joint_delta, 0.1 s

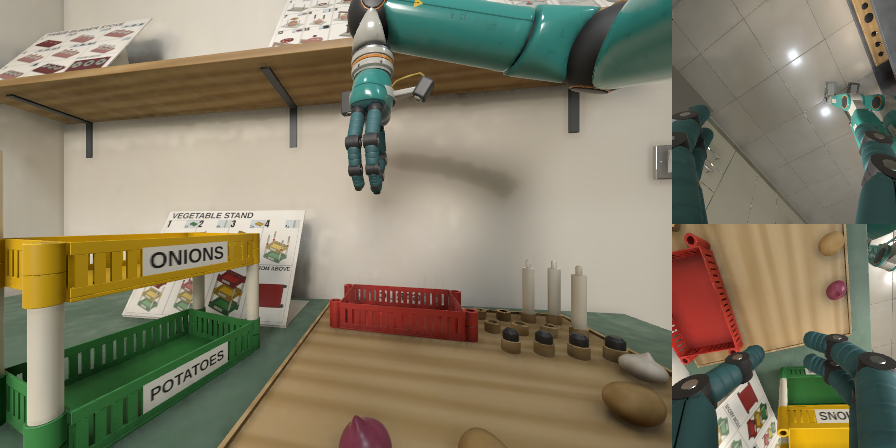R joints 115 96 -76 106 -66 104 106, 394 -361 1149, 1 0 -100, -39 92 0, 35, tips 0 -26 145, 12 26 147, -12 26 147. L joints 99 135 -73 115 -65 101 -84, 234 521 1116, 0 0 -100, 0 -100 0, 126, tips 0 75 145, 12 -74 147, -12 -74 147. Torso joints 465. Base. Head -45 0. Camera 171 -64 1087, 71 -71 0, -71 -71 0

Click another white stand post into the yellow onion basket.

R457580496497476493408501t500500500i500500500m500500500 L500499500500500500501500 B500500500
